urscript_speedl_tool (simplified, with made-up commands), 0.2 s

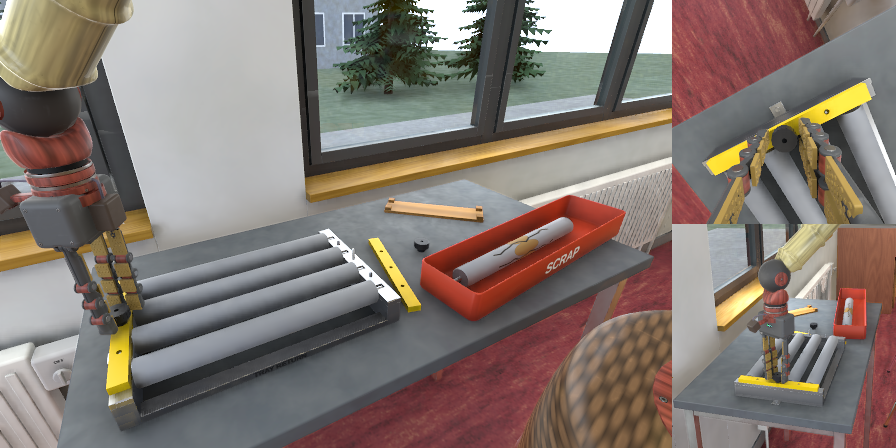R -312 320 384, 0 100 0, -2 0 100, 37. Camera 1254, -1 46 89, 100 3 0

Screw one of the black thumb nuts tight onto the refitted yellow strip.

speedl(in_tool([0.002, 0.004, -0.001, 0.01, 0.00, -2.21]), a=5)
rq_move(182)
